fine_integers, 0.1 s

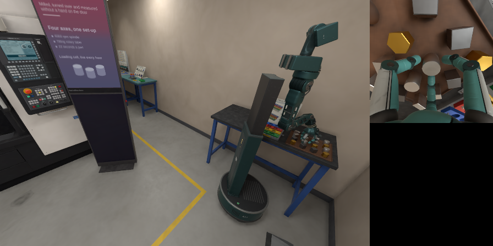R 409 145 41, 0 0 -100, -94 35 0, 52, tips 0 -34 152, 29 17 152, -29 17 152. Base. Camera -509 -1096 775, -17 85 -50, 97 22 4
40909,14541,4104,17910,-25781,49,5152,0,-3441,15241,2943,1699,15213,-2927,1690,15217,0,0,0

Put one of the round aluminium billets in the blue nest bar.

40920,14543,3637,17915,-25783,50,5178,0,-3465,15247,2969,1725,15222,-2952,1715,15226,19,0,0
